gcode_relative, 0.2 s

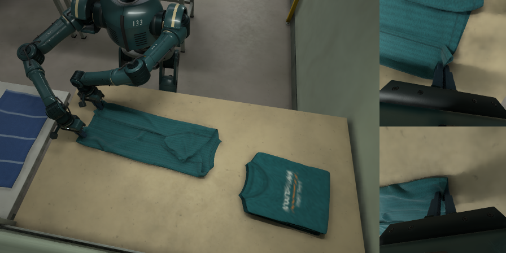R 530 -159 824, 1 19 -98, -7 -98 -19, 11. L 364 -133 829, 4 16 -99, -8 -98 -16, 4. Base. Camera 967 458 1934, -47 -9 -88, -20 98 1

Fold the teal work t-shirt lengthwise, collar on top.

T1 G91 G1 X-2.4 Y-2.7 Z-0.9 A-0.2 B-0.1 C-0.1 S44.4
T2 G91 G1 X0.0 Y0.0 Z0.0 A0.0 B0.0 C0.0 S0.0
